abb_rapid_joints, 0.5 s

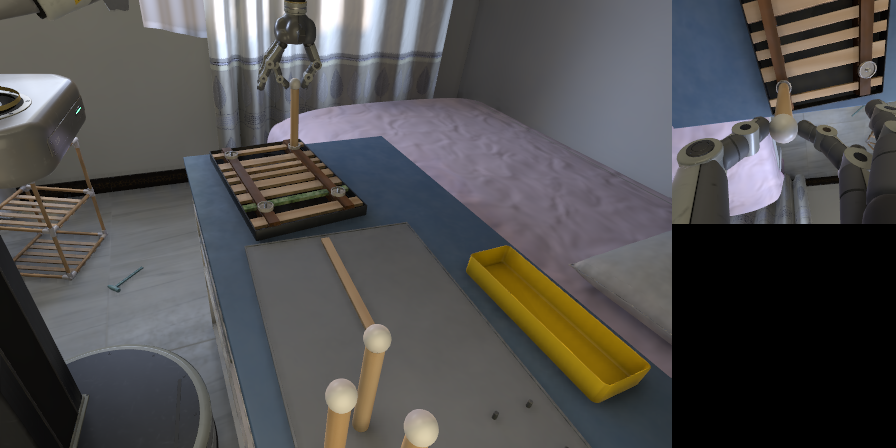R joints -27 67 42 46 -66 91 -148, 616 499 1023, 0 0 -100, -100 5 0, 29, tips 0 -28 176, 30 98 175, 0 24 178, -30 94 176. Torso joints 853. Base. Camera 406 -676 1366, 25 78 -57, 96 -25 7
MoveAbsJ [-26.6,67.2,41.7,46.3,-66.2,91.4,-148.3], vmax, fine, tool0;
g_MoveTo 28.8;
Set_thumb [0.0,-27.8,176.0];
Set_index [30.3,97.7,175.2];
Set_middle [0.0,24.4,177.9];
Set_ring [-30.3,93.9,175.8];
Set_torso [852.6];
Set_base [0.0,0.0,0.0];

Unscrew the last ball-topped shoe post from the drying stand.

MoveAbsJ [-34.0,63.1,20.2,46.3,-44.0,86.8,-114.3], vmax, fine, tool0;
g_MoveTo 40.9;
Set_thumb [0.0,-33.5,175.6];
Set_index [30.3,114.3,165.8];
Set_middle [0.0,30.6,177.8];
Set_ring [-30.3,112.2,166.1];
Set_base [0.1,0.0,0.0];
